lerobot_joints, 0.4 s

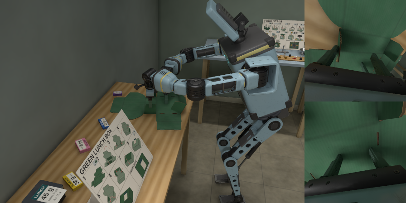R joints 100 16 -85 82 74 -88 64, 531 -49 15, 1 0 -100, 1 -100 0, 74. L joints 108 18 -84 61 95 -77 42, 631 78 82, 1 -30 -96, 2 -95 30, 90. Torso joints 414. Base. Camera 550 1523 904, 4 -87 -50, -100 -4 -2
{"right_j1.pos": 99.6, "right_j2.pos": 16.1, "right_j3.pos": -84.7, "right_j4.pos": 82.0, "right_j5.pos": 74.2, "right_j6.pos": -88.4, "right_j7.pos": 64.5, "right_grip.pos": 67, "left_j1.pos": 108.3, "left_j2.pos": 17.8, "left_j3.pos": -84.4, "left_j4.pos": 60.6, "left_j5.pos": 94.8, "left_j6.pos": -77.5, "left_j7.pos": 42.2, "left_grip.pos": 82, "t1.pos": 414.5, "forward.pos": 0.0, "left.pos": 0.0, "turn_left.pos": 0.0}

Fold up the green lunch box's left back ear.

{"right_j1.pos": 98.4, "right_j2.pos": 15.8, "right_j3.pos": -85.4, "right_j4.pos": 80.9, "right_j5.pos": 73.4, "right_j6.pos": -86.9, "right_j7.pos": 63.9, "right_grip.pos": 67, "left_j1.pos": 107.1, "left_j2.pos": 13.4, "left_j3.pos": -84.5, "left_j4.pos": 56.7, "left_j5.pos": 95.4, "left_j6.pos": -74.5, "left_j7.pos": 41.9, "left_grip.pos": 82, "t1.pos": 413.4, "forward.pos": -0.1, "left.pos": 0.0, "turn_left.pos": 0.0}
